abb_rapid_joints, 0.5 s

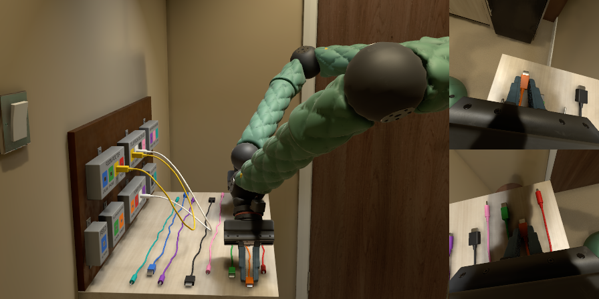R joints 91 36 -123 99 -111 92 -22, 753 -300 816, 0 -60 -80, -100 -1 0, 16. L joints 91 33 -123 99 72 -93 162, 745 265 816, -2 60 -80, 100 2 0, 16. Torso joints 716. Base. Camera 759 1258 1300, 4 -98 -20, -100 -4 0
T_ROB_R: MoveAbsJ [91.2,36.4,-122.8,99.4,-110.6,92.1,-22.0], vmax, fine, tool0;
T_ROB_R: g_MoveTo 15.8;
T_ROB_L: MoveAbsJ [91.1,33.4,-122.7,99.3,72.0,-93.1,161.9], vmax, fine, tool0;
T_ROB_L: g_MoveTo 15.8;
Set_torso [716.1];
Set_base [0.0,0.0,0.0];

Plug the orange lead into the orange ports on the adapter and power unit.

T_ROB_R: MoveAbsJ [97.0,38.3,-120.5,103.9,-107.2,96.7,-23.6], vmax, fine, tool0;
T_ROB_R: g_MoveTo 0.0;
T_ROB_L: MoveAbsJ [97.6,35.2,-121.4,104.2,75.3,-96.6,159.7], vmax, fine, tool0;
T_ROB_L: g_MoveTo 0.0;
Set_torso [712.0];
Set_base [0.3,0.0,0.0];
